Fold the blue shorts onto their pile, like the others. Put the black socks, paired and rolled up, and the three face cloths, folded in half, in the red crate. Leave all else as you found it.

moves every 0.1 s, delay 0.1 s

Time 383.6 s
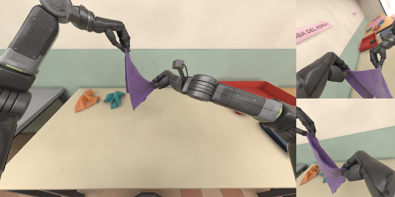C540 R509560352429564530516473595000t515536625i521551626m502548626r487547622l473549609e611556286 L477528364536589527426545450000t515460624i521449626m504451625r487453621l472451609e400544296 E500534

R514486499504497484500 L496508490498485499500
R513487499504497484500 L496508490499485499500
R513486499504498484500 L497509491499485499500
R512485499504498484500 L498510491498485499500
R511485499504498485500 L498509490498486499500
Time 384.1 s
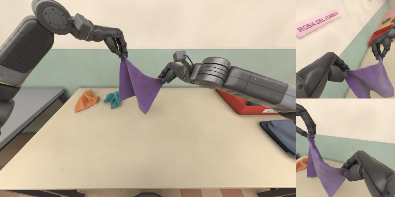C540 R516555352446578532504465594000t515536625i521551626m502548626r487547622l473549609e612545284 L475533360530590533441545432000t515459624i521449626m504451625r487453621l472451609e393545291 E500534

R509486499504497486500 L499509490499486499500e493495493
R508487499504498486500 L500510491499486499500
R507487498504498486500 L501509491499487499500
R506487499504498487500 L501509492498488499500
R506488500503498488500 L501508493498489499500
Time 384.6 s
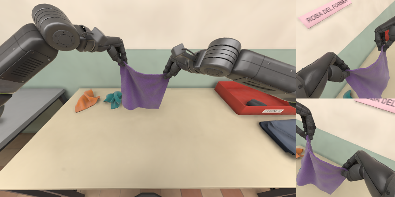C540 R521549352466587536490459591000t515536625i521551626m502548626r487547622l473549609e611538284 L474538356524590537461544419000t515459624i521449626m504451625r487453621l472451609e390544289 E500534

R505489500503498489500 L501508493499490500500
R504489499503499490500 L502508493499491500500
R504490498502499492500e498489498 L502506493499492500500
R503491499502499493500e496489499 L502505494499493500500
R502493499 L501503496500495500500
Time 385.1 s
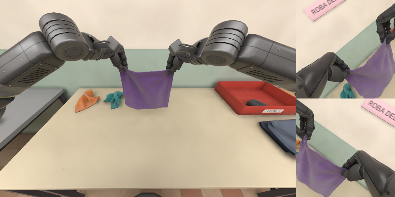C540 R524544352481590539481458589000t515536625i521551626m502548626r487547622l473549609e609532283 L475542353518590539475542413000t515459624i521449626m504451625r487453621l472451609e392543290 E500534

R500497499501500498500
hold
hold
hold
hold
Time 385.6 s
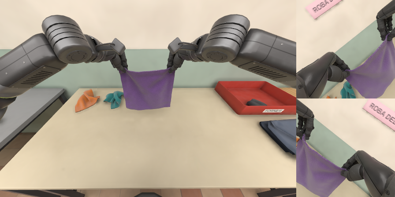C540 R525543353484590540479458588000t515536625i521551626m502548626r487547622l473549609e609532284 L475543353517590539478542412000t515459624i521449626m504451625r487453621l472451609e392543290 E500534

hold
hold
L499499498
hold
hold
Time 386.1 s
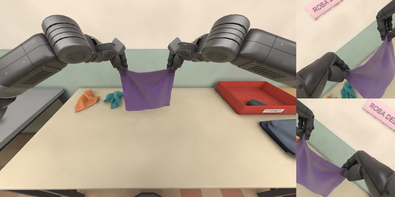C540 R525543353484590540479458588000t516536625i521551626m502547625r487547622l473549609e609532284 L475543353517590539478542412000t515459624i521449626m504451625r487453621l472451609e392543290 E500534

hold
hold
hold
hold
hold
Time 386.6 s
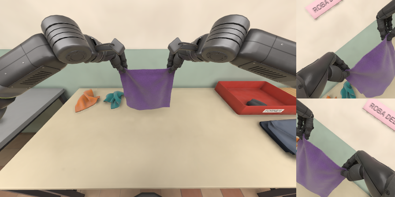C540 R525543353484590540479458588000t516537625i521551626m502547625r487547622l473549609e609532284 L474543353517590539478542412000t515459624i521449626m504451625r487453621l472451609e392543290 E500534

hold
hold
hold
hold
hold
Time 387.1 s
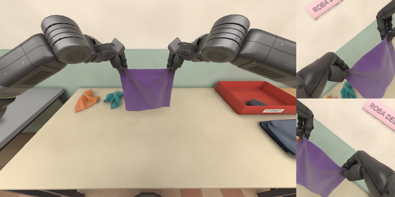C540 R525543353484590540479458588000t516537625i521551626m502547625r487547622l473549609e609532284 L475543353517590539478542412000t515459624i521449626m504451625r487453621l472451609e392543290 E500534

hold
hold
hold
hold
hold
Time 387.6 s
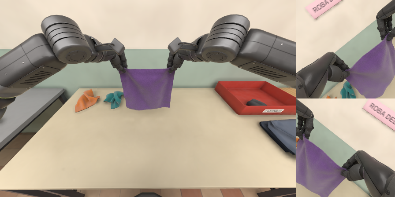C540 R525543353484590540479458588000t516537625i521551626m502547625r487547622l473549609e609532284 L475543353517590539478542412000t515459624i521449626m504451625r487453621l472451609e392543290 E500534

hold
hold
hold
hold
hold
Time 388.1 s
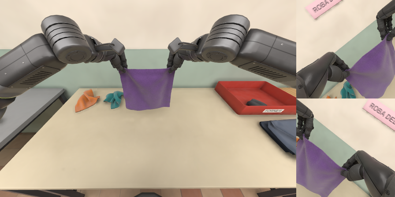C540 R525543353484590540479458588000t516537625i521551626m502547625r487547622l473549609e609532284 L475543353517590539478542412000t515459624i521449626m504451625r487453621l472451609e392543290 E500534

hold
hold
hold
hold
hold
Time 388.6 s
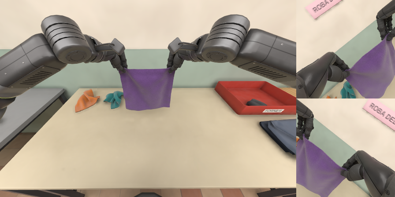C540 R525543353484590540479458588000t516537625i521551626m502547625r487547622l473549609e609532284 L475543353517590539478542412000t515459624i521449626m504451625r487453621l472451609e392543290 E500534

hold
hold
hold
hold
hold
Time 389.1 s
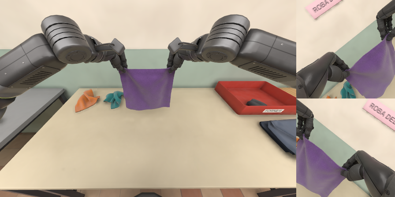C540 R525543353484590540479458588000t516537625i521551626m502547625r487547622l473549609e609532284 L475543353517590539478542412000t515459624i521449626m504451625r487453621l472451609e392543290 E500534

hold
hold
hold
hold
hold
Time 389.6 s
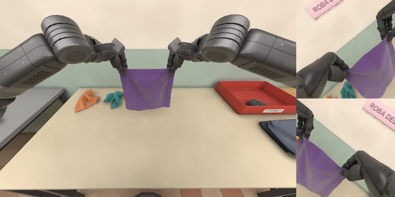C540 R525543353484590540479458588000t516537625i521551626m502547625r487547622l473549609e609532284 L475543353517590539478542412000t515459624i521449626m504451625r487453621l472451609e392543290 E500534

hold
hold
hold
hold
hold
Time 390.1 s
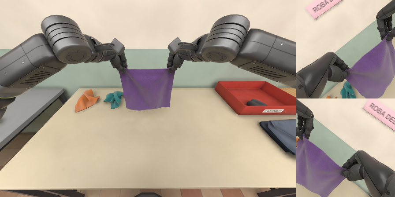C540 R525543353484590540479458588000t516537625i521551626m502547625r487547622l473549609e609532284 L475543353517590539478542412000t515459624i521449626m504451625r487453621l472451609e392543290 E500534

hold
hold
hold
hold
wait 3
B500498500
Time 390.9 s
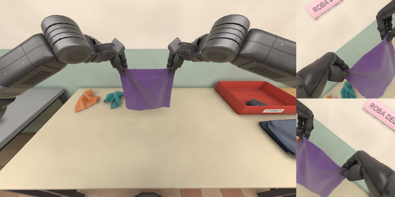C540 R525543353484590540479458588000t516537625i521551626m502547625r487547622l473549609e609532284 L475543353517590539478542412000t515459624i521449626m504451625r487453621l472451609e392543290 E500534

B500494500
B500489500
L503498499500500500500 B500484500
B500479500
B500474500
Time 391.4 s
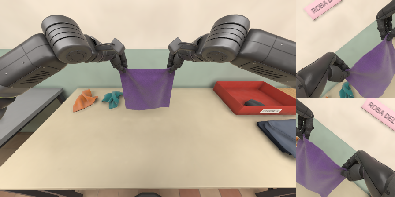C540 R525543353484590540479458588000t516537625i521551626m502547625r487547622l473549609e610532284 L475543353517590539478542412000t515459624i521449626m504451625r487453621l472451609e393543290 E500534

B500469500
B500465500
B499461500
B499456500
B500453500
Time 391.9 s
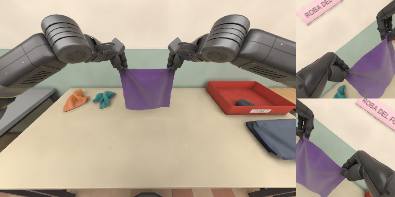C540 R525543353484590540479458588000t516537625i521551626m502547625r487547622l473549609e609532284 L475543353517590539478542412000t515459624i521449626m504451625r487453621l472451609e392543290 E500534

B500449500
R502499499 B500446500
B500443500
B500440500
B499437500
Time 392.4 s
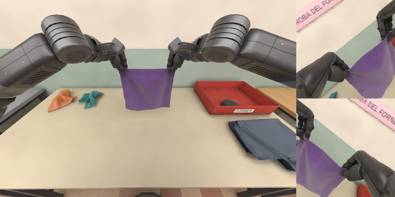C540 R525543352484590540479458588000t516537625i521551626m502547625r487547622l473549609e606532284 L475543353517590539478542412000t515459624i521449626m504451625r487453621l472451609e389543290 E500534

B499435500
B500434500
B500432500
B500431501
B500429501
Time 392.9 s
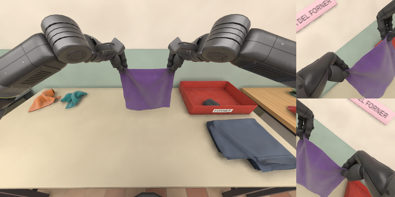C540 R525543353484590540479458588000t516537625i521551626m502547625r487547622l473549609e609532283 L475543353517590539478542412000t515459624i521449626m504451625r487453621l472451609e392543290 E500534

B499430500
B499430499
B500430500
B500431500
B499432500
